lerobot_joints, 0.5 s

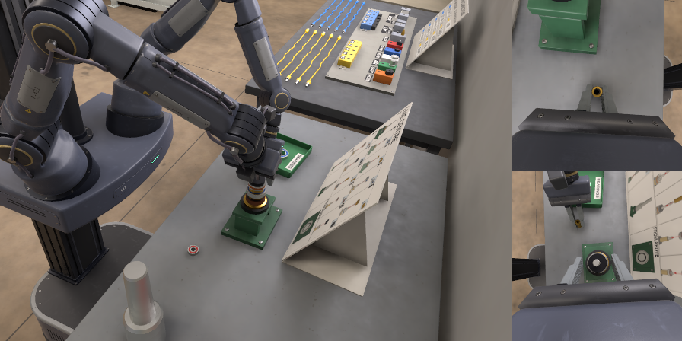R joints -20 39 -6 91 18 48 93, 497 3 157, 0 50 -87, 100 0 0, 54. L joints -7 44 -23 108 42 40 45, 436 150 17, 0 -50 -87, -100 0 0, 17. Torso joints 482. Base. Camera 715 -659 747, -25 73 -64, 92 38 8
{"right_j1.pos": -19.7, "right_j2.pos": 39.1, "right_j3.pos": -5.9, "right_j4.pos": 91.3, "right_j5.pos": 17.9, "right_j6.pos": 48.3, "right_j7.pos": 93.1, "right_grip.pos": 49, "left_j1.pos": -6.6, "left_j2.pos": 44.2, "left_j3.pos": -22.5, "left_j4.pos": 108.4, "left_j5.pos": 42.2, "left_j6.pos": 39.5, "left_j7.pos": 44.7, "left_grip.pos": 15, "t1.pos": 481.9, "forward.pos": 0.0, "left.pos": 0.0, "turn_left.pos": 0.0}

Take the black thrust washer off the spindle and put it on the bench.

{"right_j1.pos": -19.8, "right_j2.pos": 39.1, "right_j3.pos": -5.9, "right_j4.pos": 91.2, "right_j5.pos": 17.9, "right_j6.pos": 48.5, "right_j7.pos": 93.3, "right_grip.pos": 0, "left_j1.pos": -6.5, "left_j2.pos": 44.2, "left_j3.pos": -22.5, "left_j4.pos": 108.4, "left_j5.pos": 42.2, "left_j6.pos": 39.5, "left_j7.pos": 44.6, "left_grip.pos": 32, "t1.pos": 481.9, "forward.pos": 0.1, "left.pos": 0.0, "turn_left.pos": 0.0}
